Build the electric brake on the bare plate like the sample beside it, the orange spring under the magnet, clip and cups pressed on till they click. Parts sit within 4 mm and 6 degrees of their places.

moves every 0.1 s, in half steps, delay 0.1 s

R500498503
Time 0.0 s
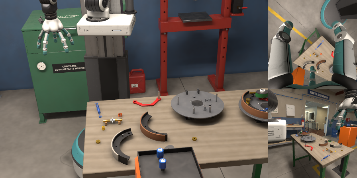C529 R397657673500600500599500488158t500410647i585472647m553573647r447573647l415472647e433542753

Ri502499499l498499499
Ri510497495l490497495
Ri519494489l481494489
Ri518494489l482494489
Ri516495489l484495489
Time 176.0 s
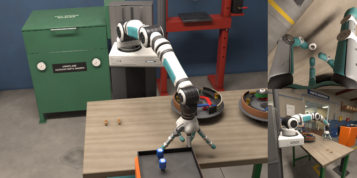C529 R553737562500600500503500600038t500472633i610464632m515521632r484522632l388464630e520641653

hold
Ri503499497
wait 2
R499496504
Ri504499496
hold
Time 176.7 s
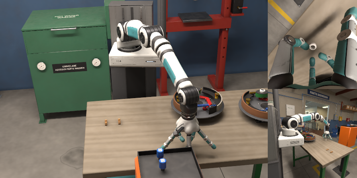C529 R553737562500600500503500600037t500473632i610464632m516521632r484522632l388463630e520641653

Ri503499497
hold
Ri503499497
R497502503
R499508504
R499518504
R497526503
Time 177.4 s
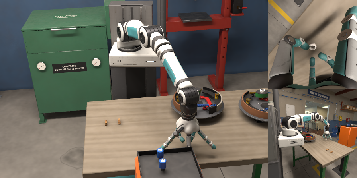C529 R553738562500600500503500600037t500473632i611464631m516521632r484522632l388463630e520642653

R496528504
R497524503
R499518504
R499514504
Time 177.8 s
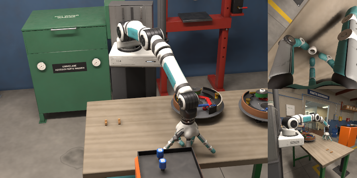C529 R553744562500600500503500600037t500473632i611464631m516521632r484522632l388463630e520645652

R499506501
R499502501
hold
R497500503
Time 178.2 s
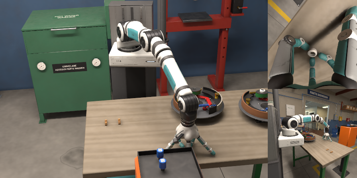C529 R553746562500600500503500600037t500473632i611464631m516521632r484522632l388463630e520646652

hold
Rm501501501
Rt500500501
Rt500503501i502499498m498498501r502498501
Rt500505500m497497500r503496500
Rm497496500
Rt500504500m497496500r503496500
Rt500504500m498496500r503496500
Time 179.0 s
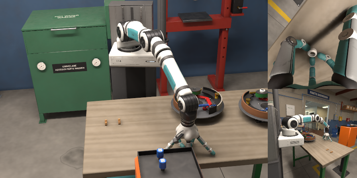C529 R553746562500600500503500600028t500478632i612463630m513518632r487518632l388463630e520646652

Rm498496500
Rm498496500r503496500
Rt500500499m500499499r500499499
Rt500503498i498501502m499498498r501498498l502501502
Ri494502506m498498498l506502505
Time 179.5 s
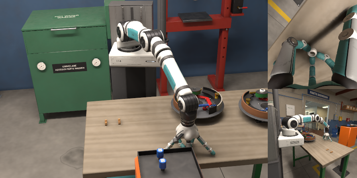C529 R553746563500600500503500600023t500480632i612464630m512515632r489515632l388463630e520646652

R499498501t500504498i492503507r502498499l508503507
R497494503i493502506r502498499l508503506
R499488504i494502505l506502505
R499478504i494502505r502497498l505502504
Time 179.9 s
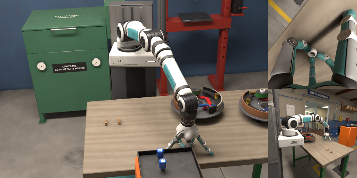C529 R553745562501600500503500600022t500481632i605466636m511516632r489516632l397467638e520645652

R499462510i495502504
R502440518499498501500
R506422538
R513416563501498501500
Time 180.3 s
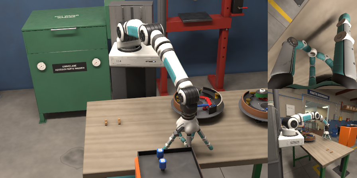C529 R554734566500600499502501600022t500481632i601468640m511516632r489516632l399468639e520633656

R517424586503498500500
R522436598501496499500
R523450608500496500500
R525460612500496500500
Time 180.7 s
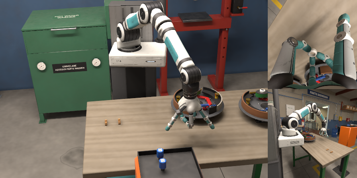C529 R559720586500600499500501600022t500481632i601468640m511516632r489516632l399468639e521609669

R525468615
R525474615503496500500
R525478615
R525482615501496501500
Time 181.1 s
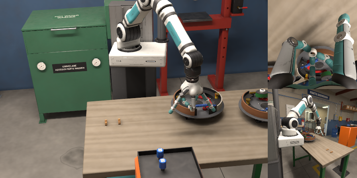C529 R564715611500600500498500600022t500481632i601468640m511516632r489516632l399468639e521595684

R527486616500496500500
R527490616501496499500
R525492618503496500500
R525492618501496501500
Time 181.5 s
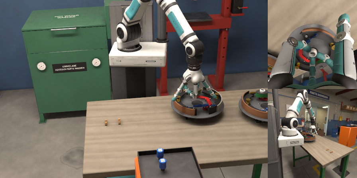C529 R570713636500600500494500600022t500481632i600468640m511516632r489516632l399468640e520586698

R525494612
R522496604501498499500
R517504583501498499500
R511514556
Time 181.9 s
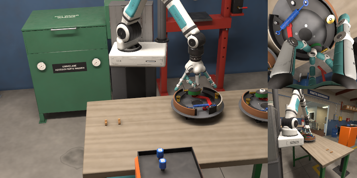C529 R576713657500600499493501600022t500481632i600468640m511516632r489516632l399468640e519581708

R506518529
R502516513
R499508504
R497502500
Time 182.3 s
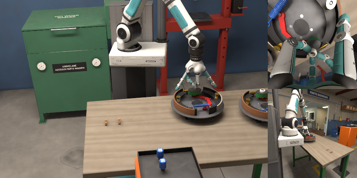C529 R577716661500600500493500600022t500481632i600468640m511516632r489516632l399468640e521582709

hold
hold
R499498501500498500500
hold
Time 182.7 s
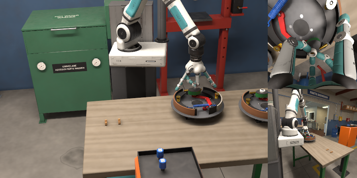C529 R577716661500600500492500600022t500481632i600468640m511516632r489516632l399468640e521582709

hold
hold
hold
R499500499
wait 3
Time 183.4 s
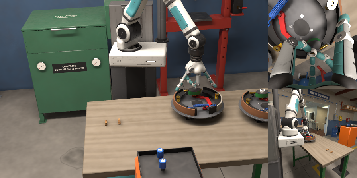C529 R577716661500600500492500600022t500481632i600468640m511516632r489516632l399468640e521582708

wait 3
R499504501501500499500
R499508501
R499512501
R499510501
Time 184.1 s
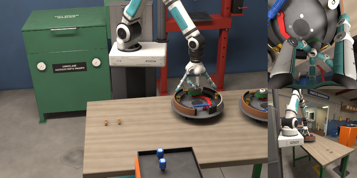C529 R577718661500600501492499600022t500481632i600468640m511516632r489516632l399468640e522583707

R499508501
R497506500
R497506500
R497506503
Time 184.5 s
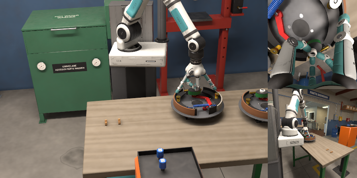C529 R577720661500600501492499600022t500481632i600468640m511516632r489516632l399468640e523583706

R497508503t500502499i499500500m498497498l501500501
R499510501
hold
R499500501i496501502
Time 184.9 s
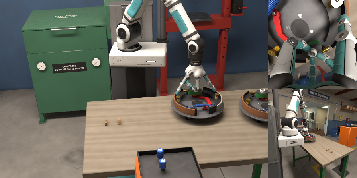C529 R577722661500600501492499600022t500481632i599468640m511515632r489515632l401468640e524584706

Ri494502503r501497498
hold
Ri495502503
Ri495502503
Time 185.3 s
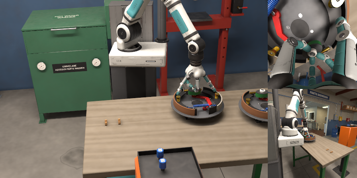C529 R577722661500600501492499600022t500480632i593470643m511515632r488515632l400468640e524584706

Rt500502499i497501501m499498499r501498499
Rt500501500i501500499m500499500r501499500
Rt500499500i503499498m500501500r500501500
Rm500501500
Rt500499500i502499499m501501500r499501500
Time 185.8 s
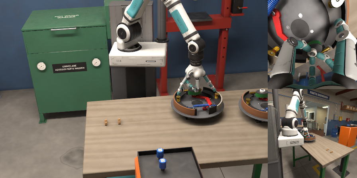C529 R577722661500600501492499600024t500479632i593470643m511516632r488516632l400468640e524584706

R499496501t500499500
Rt500497500m502502500r498502500
R497490500500502500500t500497500
R497484500i507498496m502502500r498502500l496499497
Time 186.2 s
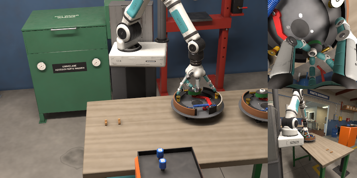C529 R577721661500600501492499600029t500477632i593470643m513518632r487518632l400468640e523584706

R497484500i513496492m501502500r499502500l493498495
R499488501i515495490l493498494
R499492501i511496492l493497494
Ri507497494l493497494
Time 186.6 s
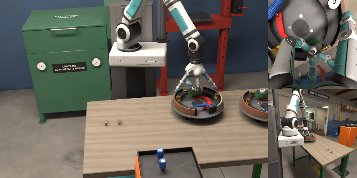C529 R577719661500600501493499600032t500476632i608465633m514519632r486519632l394466635e522583707

Ri504499496l494498494
Ri503499497
Rt500502500m499499500r501499500l498499498
Rt500505500m497496500r503496500
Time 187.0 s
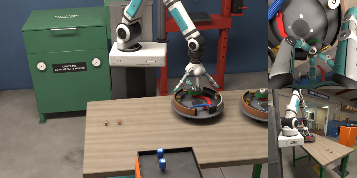C529 R577719661500600501493499600032t500476632i610464632m514519632r486519632l388464630e522583707

hold
Rt500504500m497496500r503496500
Rt500504500m497496500r503496500
Rt500504500m497496500r503496500
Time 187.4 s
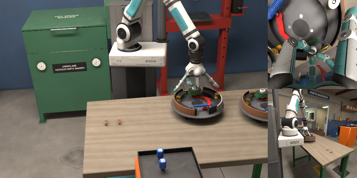C529 R577719661500600501493499600021t500482632i610464631m511515633r489515633l387463629e522583707

Rt500504500m497496500r503496500
Rt500505500m497496500r503496500
Rt500505500m497496500r503496500
Rt500505500m497496500r503496500
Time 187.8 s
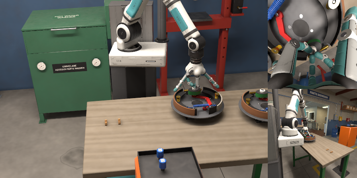C529 R577719661500600501493499600009t500488632i611464631m507510633r492510633l387463629e522583707

Rt500505500m497496500r503496500
Rt500505500m497495499r504496499
Rt500505500m496495501r505495501
Rt500501499m497498498r503498498
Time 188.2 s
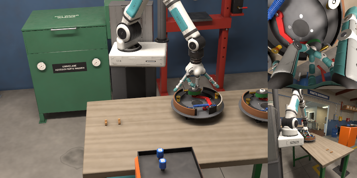C529 R577719661500600501493499600000t500493633i611464631m507506634r494506634l387463629e522583707

Rt500505495i500500499m494495494r506495494l503501503
Rt500503498i495502504m496497496r504497496l506502505
Rl506502505
Rl505502504
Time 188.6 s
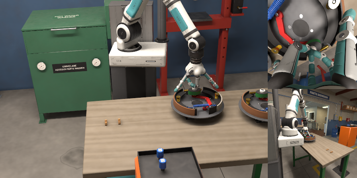C529 R577719661500600501493499600000t500494632i604466637m506505634r493505634l393465634e522583707

Ri502499498l505502504
R499500501l505502504
Ri505498496
R499506501
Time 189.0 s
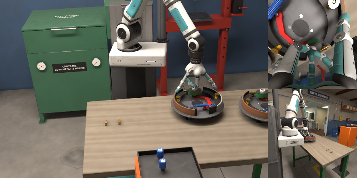C529 R577719661500600501493499600000t500494633i602467639m506505634r494505634l397467638e522583707

R499512501
R499518501
R497526500499500501500
R497532500t500504497m494497498r505497498l500500499
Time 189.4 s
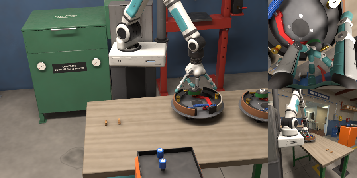C529 R577719661500600500493500600000t500494632i604466637m507505632r494504632l398467638e523583707

R497536500t500509494m492493495r508494495l501500500
R497536497t500513490i499500500m489490492r510491492l504501502
R497536497i498501502l505502503
Ri497501502l506502504
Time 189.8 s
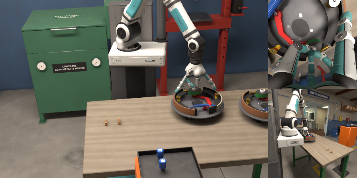C529 R577720662500600500493500600000t500495631i602467639m507504630r494503630l401468640e524584706

Rm489491493l505502503
Ri499500501l505502503
Ri497501502l506502503
R497534497t500511491i496501502m490491493r510492493
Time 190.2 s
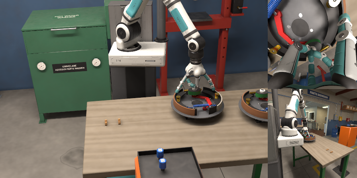C529 R577720662500600500493500600000t500495630i600467640m507504630r494503630l408470643e523584706

R497522497t500504495i501500499m494497497r505497497l497499498
R497508497t500491500i509497493m502507501r498508501l485495491
R497500497t500482502i515495489m507515502r492515502l483495490
R497492497t500482503m509517503r492516503l483495488
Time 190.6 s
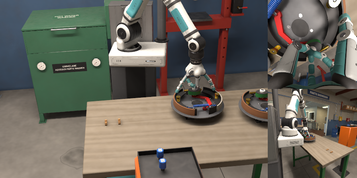C529 R577720661500600500493500600007t500488630i605466636m508508629r492508629l397467637e523584707

Rt500485503i508498494m508516503r492515503l490497492
R496494502t500494501m503507502r497507502l495498495
Rt500499500i501500499m500501501r499502501
hold
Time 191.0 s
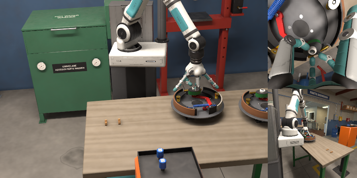C529 R577719661500600500493500600036t500474633i612464630m515522633r485521633l389464631e522583707

R499500501i501499498l497499497
Rt500501500i503499497
R499502501i502499498
R499504501
